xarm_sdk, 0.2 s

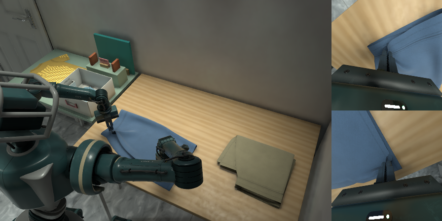R 270 -403 842, 2 2 -100, -57 -82 -2, 3. L 490 -38 838, -1 -3 -100, 56 -83 2, 3. Base. Camera -452 -637 1958, 69 21 -69, 24 -97 -6
right.set_servo_cartesian([269.5, -402.9, 841.6, -178.7, -0.3, -34.9])
right.set_gripper_position(20)
left.set_servo_cartesian([490.3, -38.2, 838.1, 179.1, 1.3, 33.8])
left.set_gripper_position(22)
base.move(0.0, 0.0, 0.0)

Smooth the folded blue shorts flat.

right.set_servo_cartesian([267.5, -405.6, 842.6, -177.4, -1.1, -41.9])
right.set_gripper_position(8)
left.set_servo_cartesian([490.7, -33.6, 839.1, 177.1, 2.2, 38.2])
left.set_gripper_position(8)
base.move(0.0, -0.1, 0.0)
